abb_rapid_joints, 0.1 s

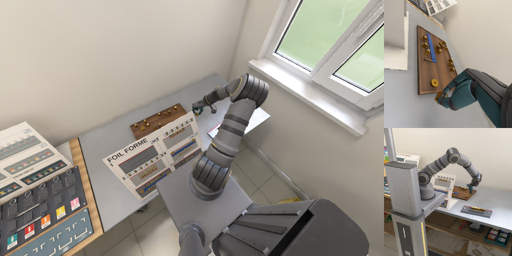R joints 68 48 27 99 31 42 -115, 430 -217 84, 3 3 -100, 74 67 5, 5, tips 13 26 105, 13 52 106, 5 37 58. Torso joints 589. Base. Head -34 58. Camera -3 118 767, 44 -30 -84, -57 -82 0
MoveAbsJ [67.9,48.0,27.0,98.5,30.8,41.7,-114.9], vmax, fine, tool0;
g_MoveTo 5.5;
Set_thumb [12.7,26.0,104.7];
Set_index [13.1,51.6,105.8];
Set_middle [5.5,36.6,57.8];
Set_torso [588.6];
Set_base [0.0,0.0,0.0];
Set_head [-34.5,57.6];

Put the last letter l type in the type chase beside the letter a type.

MoveAbsJ [84.3,44.5,28.9,109.5,39.0,36.4,-122.7], vmax, fine, tool0;
g_MoveTo 0.0;
Set_thumb [13.3,31.6,103.2];
Set_index [13.8,46.3,104.3];
Set_middle [5.4,36.6,57.6];
